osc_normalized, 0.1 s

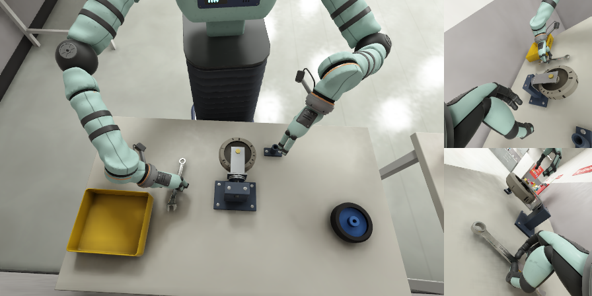R 572 -201 15, 2 7 -100, 27 96 7, 4, tips 14 25 91, 15 47 92, 6 37 53. L 522 117 171, 7 -7 -99, -73 67 -10, 37, tips 13 -15 105, 18 -65 105, 4 -64 105. Base. Camera 787 -86 720, -43 4 -90, 9 100 1

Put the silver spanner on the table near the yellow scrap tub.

[-0.001, -0.003, -0.033, 0.000, 0.000, 0.000, 1.00, 0.000, 0.000, 0.000, 0.000, 0.000, 0.000, 0.000, 0.000, 0.000, 0.000, 0.000, 0.000, 0.000, 0.000, 0.000, 0.08, 0.000, 0.000, 0.000, 0.000, 0.000, 0.000, 0.000, 0.000, 0.000, 0.000, 0.000, 0.000]
